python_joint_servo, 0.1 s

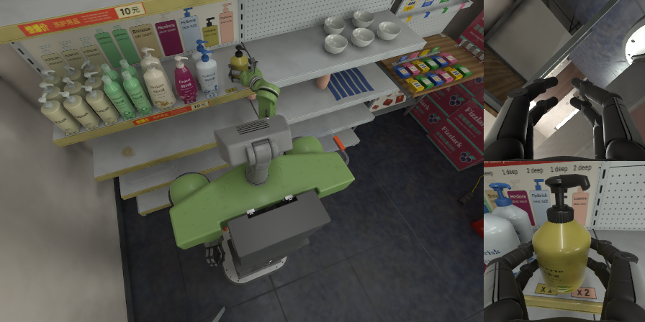R joints -4 2 75 92 38 -112 127, 595 -157 1163, 97 9 -23, 9 -100 -1, 71, tips 18 -46 146, 18 41 146, -18 42 146, -18 -47 147. L joints 1 -19 8 47 107 152 -113, -67 234 452, -97 14 -19, 4 -71 -71, 20, tips 18 18 146, 18 -18 147, -18 -18 147, -18 18 147. Torso joints 514. Base. Camera -208 134 1863, 44 -16 -88, -35 -94 0
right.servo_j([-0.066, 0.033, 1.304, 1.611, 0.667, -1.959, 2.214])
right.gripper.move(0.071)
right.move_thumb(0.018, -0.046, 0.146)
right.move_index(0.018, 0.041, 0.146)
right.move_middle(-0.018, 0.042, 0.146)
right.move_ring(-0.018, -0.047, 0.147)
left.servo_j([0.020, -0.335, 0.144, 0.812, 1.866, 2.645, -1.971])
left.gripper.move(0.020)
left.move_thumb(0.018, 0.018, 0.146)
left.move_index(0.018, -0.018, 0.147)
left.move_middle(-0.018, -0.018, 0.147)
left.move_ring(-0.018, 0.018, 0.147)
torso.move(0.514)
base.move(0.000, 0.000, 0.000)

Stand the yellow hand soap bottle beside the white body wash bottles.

right.servo_j([0.086, -0.018, 1.410, 1.543, 1.029, -2.051, 2.194])
right.gripper.move(0.056)
right.move_thumb(0.018, -0.020, 0.142)
right.move_index(0.018, 0.004, 0.137)
right.move_middle(-0.018, 0.005, 0.137)
right.move_ring(-0.018, -0.011, 0.140)
left.servo_j([0.019, -0.334, 0.143, 0.812, 1.866, 2.644, -1.971])
left.gripper.move(0.019)
left.move_index(0.018, -0.017, 0.146)
left.move_ring(-0.018, 0.018, 0.146)
